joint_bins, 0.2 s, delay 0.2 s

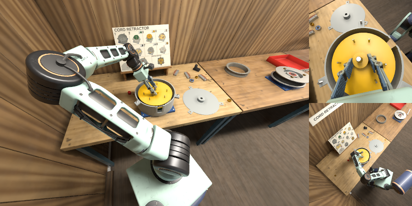R joints -44 53 -78 104 24 67 86, 424 -174 985, -28 -41 -87, -83 56 0, 53. Torso joints 331. Base. Camera -14 94 1462, 54 -33 -77, -52 -85 0

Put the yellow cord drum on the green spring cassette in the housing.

128 128 128 128 128 128 128 75 128 128 128 128
